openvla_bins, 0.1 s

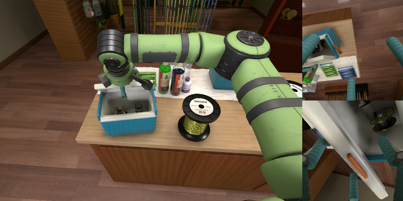R -99 -59 551, -6 24 97, 11 97 -24, 83. L -365 -88 290, 0 69 73, -97 19 -18, 102. Camera 610, 0 -68 -73

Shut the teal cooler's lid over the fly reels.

128 134 133 132 128 128 236 128 128 128 128 128 128 255
